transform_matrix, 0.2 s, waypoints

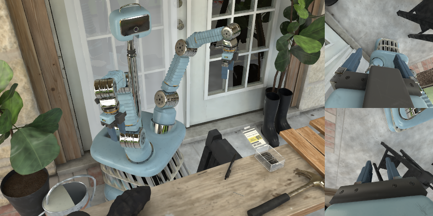R 182 -477 941, 6 7 -100, 17 98 8, 40. L 425 203 936, 0 0 -100, 0 -100 0, 94. Camera 822 -1301 1766, -38 73 -57, 90 44 -4
right matrix: -0.984 0.166 0.063 0.182 0.171 0.983 0.070 -0.477 -0.050 0.080 -0.996 0.941; gripper: 0.040
left matrix: 1.000 0.000 -0.002 0.425 0.000 -1.000 0.000 0.203 -0.002 0.000 -1.000 0.936; gripper: 0.094

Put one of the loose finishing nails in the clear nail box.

right matrix: -0.766 0.574 0.290 0.270 0.635 0.746 0.199 -0.489 -0.102 0.336 -0.936 0.958
left matrix: 1.000 0.000 -0.001 0.424 0.000 -1.000 0.000 0.203 -0.001 0.000 -1.000 0.936
